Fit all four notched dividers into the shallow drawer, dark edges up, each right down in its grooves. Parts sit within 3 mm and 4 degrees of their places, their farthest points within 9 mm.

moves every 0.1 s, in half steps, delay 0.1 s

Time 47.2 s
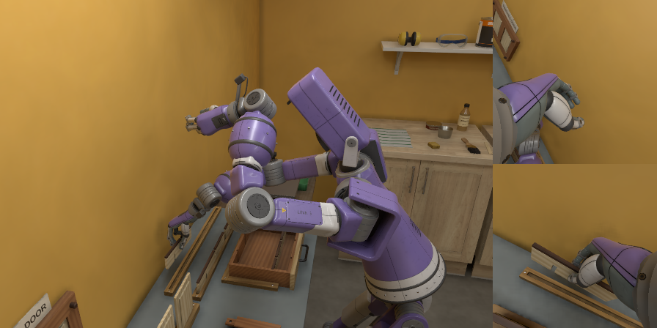C525 R437722552496598483403500523004t516540624i522559623m504558624r490540566e523675602 L462597539452521585578465553028t515475625i524432625m507432625r490460566e500628456

hold
R520500501500490500500
R543502503500474500500
R567502504500458500500
R587502505500446500500e544502579
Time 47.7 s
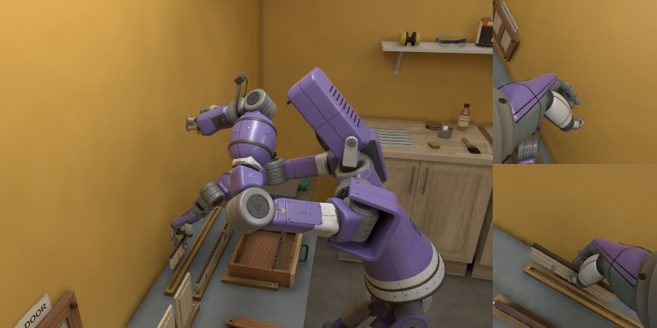C525 R441722553497599483401499515004t516540624i522559623m504558624r490540566e525676607 L462597539452520585578465552028t515475625i524432625m507432625r490460566e500628456

R603500507502436499500e552494583
R610500507502432499500e558492577
R613500505499430498500e558490567
R616502505499428498500
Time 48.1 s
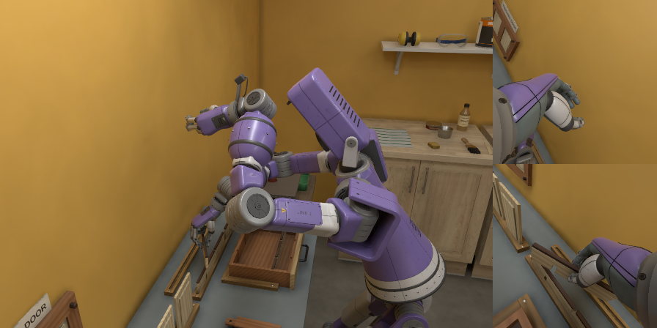C525 R462722555504599485404499470004t516540624i522559623m504558624r490540566e536676624 L462597539452520585578465552028t515475625i524432625m507432625r490460566e500628456

R613502505502428499500
R611502506502430499500
R613502505501430497500
R612500503499430498500
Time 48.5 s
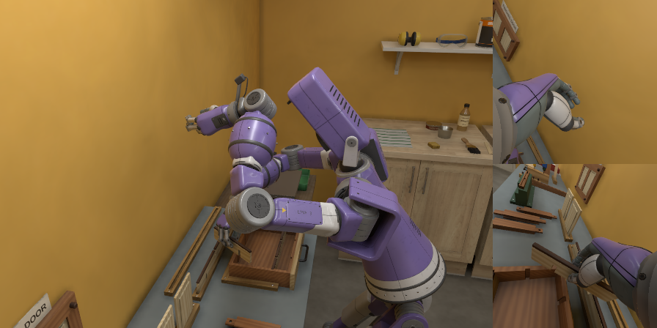C525 R487723557510599490433500426004t516540624i522559623m504558624r490540566e547674636 L462597539452520585578465552028t515475625i524432625m507432625r490460566e500628456

R599500505500436500500
R584504505500446500500e519496514
R553514501501466497500
R526522500501484497500
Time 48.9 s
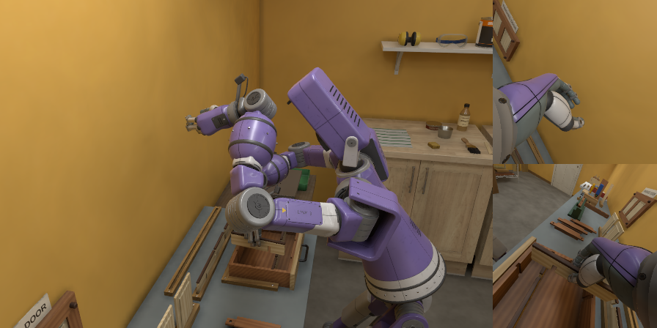C525 R509723558513599496473500404004t516540624i522559623m504558624r490540566e554674641 L462597539452520585578465552028t515475625i524432625m507432625r490460566e500628456

R510518501501492497500
R503508501
hold
hold
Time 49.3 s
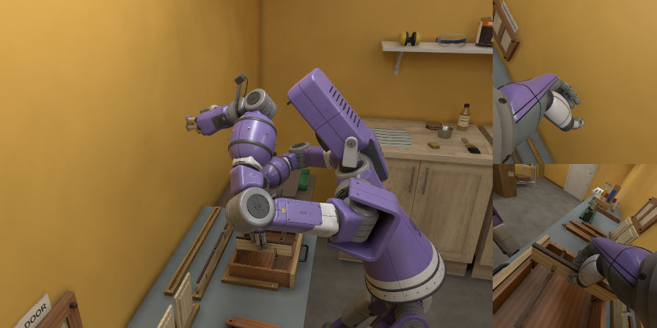C525 R513727559514599498481500402004t516540624i522559623m504558624r490540566e555675640 L462597539452521585578465553028t515475625i524432625m507432625r490460566e500628457

hold
R500504500498498501500
R502510499
R502514499
R502514499
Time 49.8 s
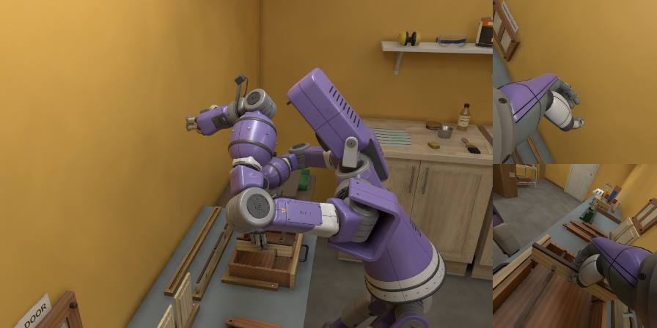C525 R513728558514599497482500402004t516540624i522559623m504558624r490540566e555676640 L462597539452521585578465553028t515475625i524432625m507432625r490460566e500628457

R500512500
R498510501
R496508501
R492506503
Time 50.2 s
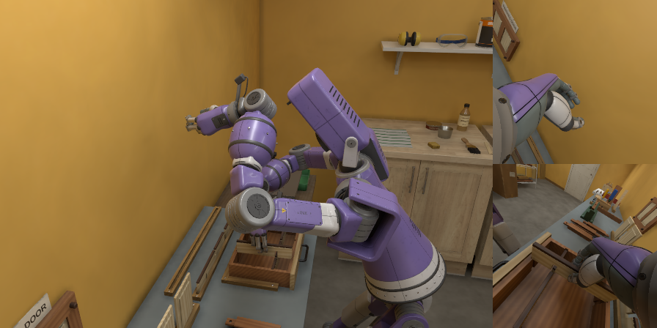C525 R513730558514599497482499402003t516540624i522559623m504558624r490540566e555677640 L462597539452521585578465553028t515475625i524432625m507432625r490460566e500628457

R492508503
R497508502
R501508502
R503506501
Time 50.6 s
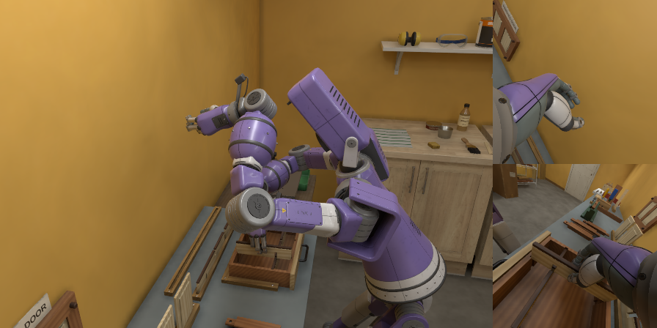C525 R512731558514599497482499402003t517540624i522559623m504558624r490540566e555677640 L462597539452521585578465553028t515475625i524432625m507432625r490460566e500628457

R503506501
R502506499
R500506500
hold
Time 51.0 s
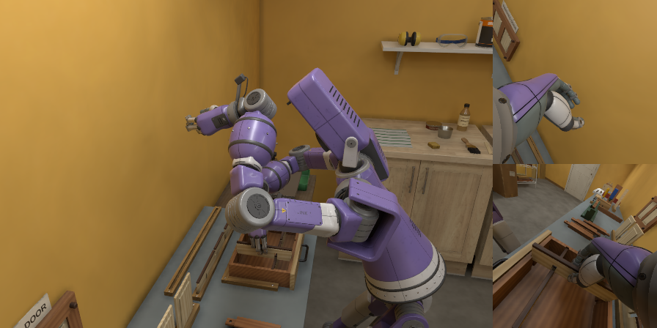C525 R513732558514599497482499402003t516540624i522559623m504558624r490540566e555678640 L462597539452521585578465553028t515475625i524432625m507432625r490460566e500628457

hold
hold
R500510500499500498500
R500516500
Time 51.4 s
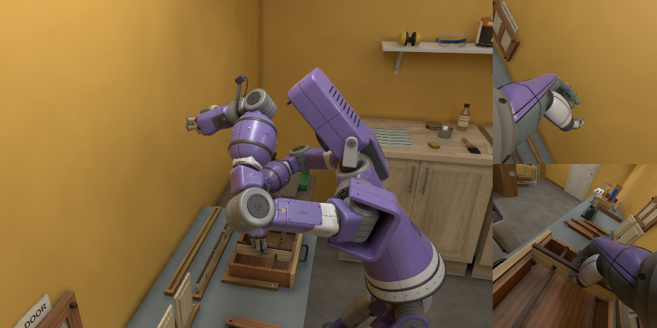C525 R513732558514599497482499402003t516540624i522559623m504558624r490540566e555678640 L462597539452521585578465553028t515475625i524432625m507432625r490460566e500628457

R501520502499500498500
R501522502
R498520501
R496514501
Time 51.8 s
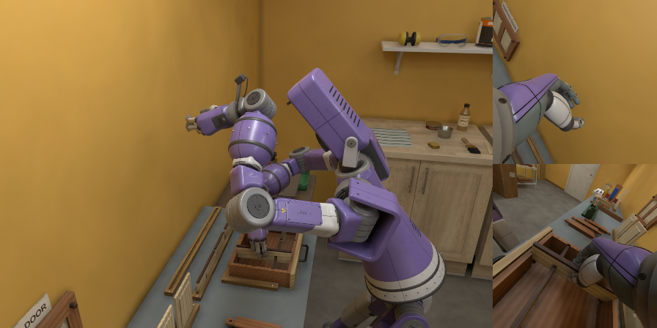C525 R513736558515599496482499402003t516540624i522559623m504558624r490540566e556679639 L462597539452521585578465553028t515475625i524432625m507432625r490460566e500628457

R502508499
R509506499
R503504501
R496504501
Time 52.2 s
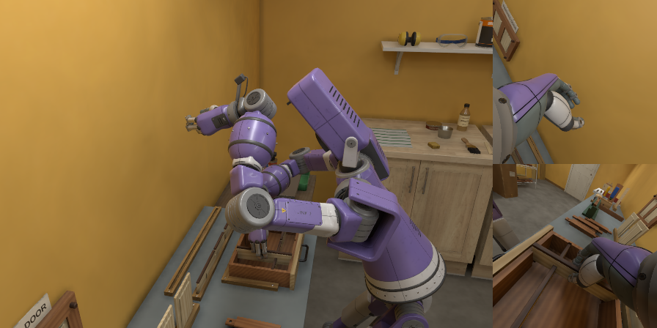C525 R513737558515599496482499402003t516540624i522559623m504558624r490540566e556680639 L462597539452521585578465553028t515475625i524432625m507432625r490460566e500628457

R498506501
R500508500
R502516499
R500524500
